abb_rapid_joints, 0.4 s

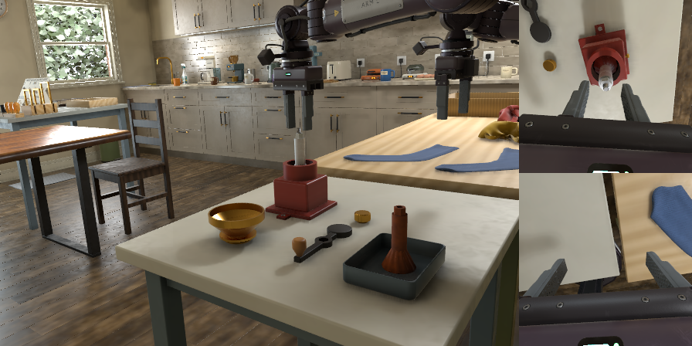R joints -4 -7 -1 107 -31 -104 30, 416 -154 997, 0 0 -100, 0 -100 0, 110. L joints 39 -7 -8 50 13 -89 78, 634 133 995, 0 0 -100, 99 -17 0, 44. Torso joints 945. Base. Camera 21 873 1127, 69 -68 -24, -71 -70 -6
T_ROB_R: MoveAbsJ [-4.5,-7.2,-1.0,106.8,-30.8,-104.2,30.4], vmax, fine, tool0;
T_ROB_R: g_MoveTo 110.0;
T_ROB_L: MoveAbsJ [39.4,-7.1,-8.2,49.7,12.8,-89.1,78.3], vmax, fine, tool0;
T_ROB_L: g_MoveTo 43.8;
Set_torso [944.9];
Set_base [0.0,0.0,0.0];

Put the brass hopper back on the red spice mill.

T_ROB_R: MoveAbsJ [-4.5,-7.2,-1.1,106.8,-30.8,-104.2,30.5], vmax, fine, tool0;
T_ROB_L: MoveAbsJ [34.3,-2.9,-6.2,59.9,14.3,-94.1,76.4], vmax, fine, tool0;
T_ROB_L: g_MoveTo 23.8;
Set_base [0.0,-0.2,0.0];
